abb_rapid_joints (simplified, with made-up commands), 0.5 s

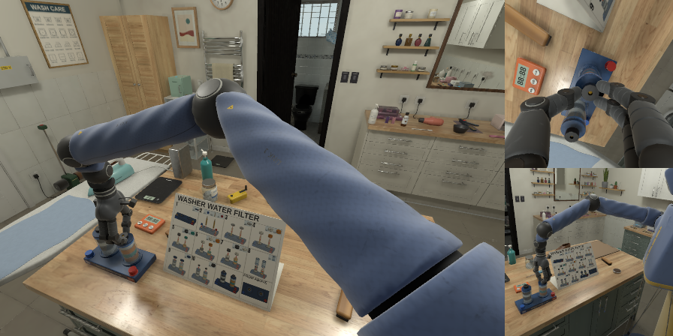R joints 103 -12 -117 64 -67 24 6, 826 276 160, 0 1 -100, -95 30 0, 21, tips 0 -23 176, 15 22 178, -15 20 176. Torso joints 801. Base. Camera 146 -23 781, 83 -22 -51, -25 -97 0
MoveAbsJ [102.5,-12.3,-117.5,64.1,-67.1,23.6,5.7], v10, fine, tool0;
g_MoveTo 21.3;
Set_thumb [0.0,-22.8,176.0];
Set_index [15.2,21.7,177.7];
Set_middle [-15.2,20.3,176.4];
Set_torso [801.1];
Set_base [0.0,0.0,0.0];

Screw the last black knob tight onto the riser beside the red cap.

MoveAbsJ [101.2,-11.8,-115.0,63.4,-69.6,21.5,16.6], v20, fine, tool0;
g_MoveTo 3.4;
Set_thumb [0.0,-1.3,166.9];
Set_index [15.2,3.2,170.6];
Set_middle [-15.2,10.2,172.9];
Set_base [0.0,0.1,0.0];
